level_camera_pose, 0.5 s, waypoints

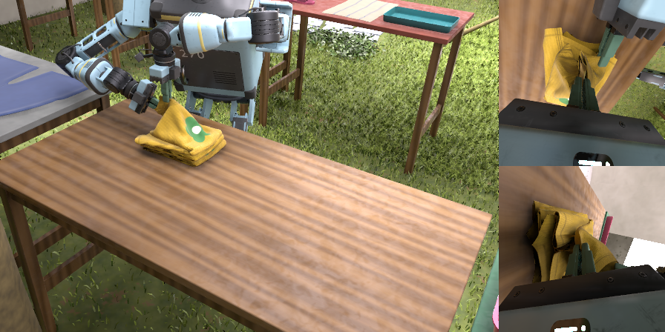R -267 782 1554, 86 37 -36, 45 -88 17, 4. L -252 708 1503, 0 100 0, 42 0 91, 4. Base. Camera 881, 1 54 84, 100 -3 0
R433696639586537464545412517004 L437677626500600500542500591004 B500500500

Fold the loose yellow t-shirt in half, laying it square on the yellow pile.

R435696643585536462541409504002 L437680628500600500542500591000
